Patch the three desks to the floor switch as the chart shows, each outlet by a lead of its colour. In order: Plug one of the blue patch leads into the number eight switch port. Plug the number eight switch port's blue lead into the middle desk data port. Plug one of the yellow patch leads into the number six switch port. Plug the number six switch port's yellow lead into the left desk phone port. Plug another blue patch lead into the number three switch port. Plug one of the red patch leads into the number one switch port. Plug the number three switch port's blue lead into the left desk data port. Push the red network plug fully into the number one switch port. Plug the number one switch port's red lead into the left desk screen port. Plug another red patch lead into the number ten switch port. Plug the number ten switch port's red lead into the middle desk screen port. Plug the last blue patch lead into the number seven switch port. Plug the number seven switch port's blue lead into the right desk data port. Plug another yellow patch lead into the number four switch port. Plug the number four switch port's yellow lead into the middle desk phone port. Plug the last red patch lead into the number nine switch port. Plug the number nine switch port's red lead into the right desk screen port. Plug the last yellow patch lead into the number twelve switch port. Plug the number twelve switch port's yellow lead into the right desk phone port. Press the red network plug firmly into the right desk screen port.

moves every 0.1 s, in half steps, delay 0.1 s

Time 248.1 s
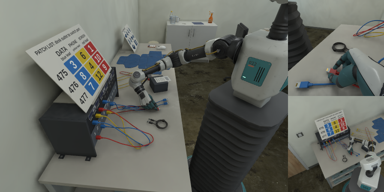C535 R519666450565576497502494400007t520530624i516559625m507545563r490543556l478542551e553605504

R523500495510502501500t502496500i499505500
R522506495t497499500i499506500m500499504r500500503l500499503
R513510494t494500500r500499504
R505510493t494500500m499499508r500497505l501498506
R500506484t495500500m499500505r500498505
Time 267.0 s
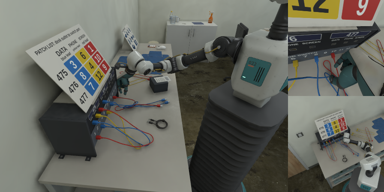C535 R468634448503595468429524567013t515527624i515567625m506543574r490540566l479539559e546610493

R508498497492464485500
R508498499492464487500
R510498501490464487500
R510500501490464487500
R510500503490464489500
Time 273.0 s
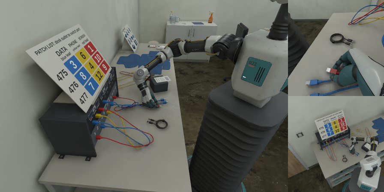C535 R520667458565576499487510401004t515533624i517559626m506544574r490540566l479539559e552589511

R502494502t502522492i503479491m500500497
R502484502m500500497r500500497l501501497
R504470501t502519493i503482492m500500497r500500497
R495452493502504500500t502512496i502489496m500500497l500500498
R478436475504512497500t501509497i501491497m500500497r500500497l500500498
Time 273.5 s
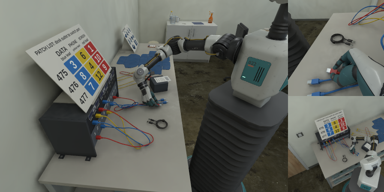C535 R521665459565576500487511401001t515534624i516557625m507544570r490540562l479540556e550583512

R460428457506522497500m500500497l500500498
R448432445507530495500m500500497r500501497l500501498
R448444447507532495500m500500497l500501498
R457456455508530497500t501511497i502489496m500500497r500501498
R469468468506522499500t501509498i502491497m500501498r500501498l500501499
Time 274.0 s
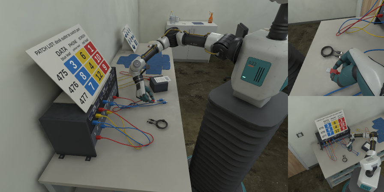C535 R510650449566574491469517407002t515534624i516558625m507544565r490541558l479540552e545572509

R481476476504514499500l500501499
R490486485502510500500r499501499
Rt501510497r499502499
hold
hold
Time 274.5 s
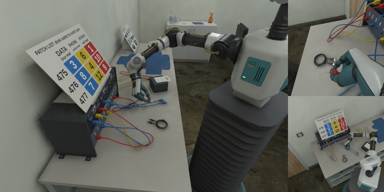C535 R505645443565574485457520412003t515534624i517558625m507545563r490542556l478542551e545572509

hold
hold
B501502495
B505508482
B511516465
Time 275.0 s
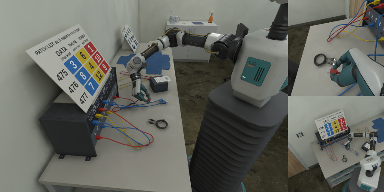C535 R505645444565574485457520412003t515534624i517558625m507545563r490543556l478542551e545572509

B516523449
B519527440
R502496493500500500500 B519528438
R500498500 B518527442
B514521453
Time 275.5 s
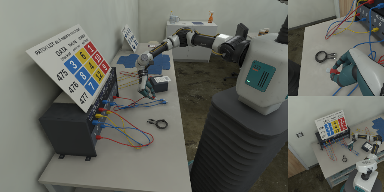C535 R513645451561574473441520422003t514534624i517558625m507545563r490543556l478542551e564571509

B509513469
hold
hold
hold
hold
